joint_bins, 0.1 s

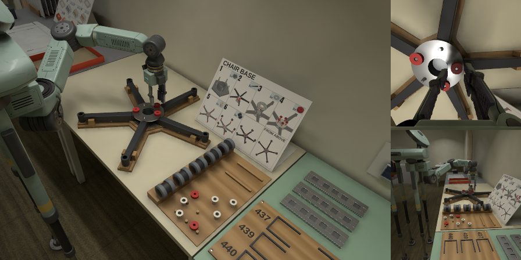R joints -51 111 81 111 68 90 -148, 664 -62 102, 0 0 -100, 100 -6 0, 36. Torso joints 532. Base. Camera 40 -884 828, 55 51 -66, 71 -70 6

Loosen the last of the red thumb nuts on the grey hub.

129 124 125 128 130 132 160 77 128 128 128 128
